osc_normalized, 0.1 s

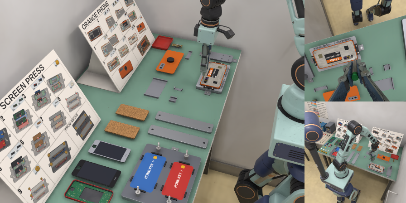R 384 -218 103, -1 -1 -100, 0 100 -1, 11. Base. Camera 177 984 933, 25 -72 -64, -94 -34 2

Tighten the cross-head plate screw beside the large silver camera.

[0.001, 0.005, -0.012, -0.005, -0.003, -0.033, 1.00, 0.000, 0.000, 0.000]
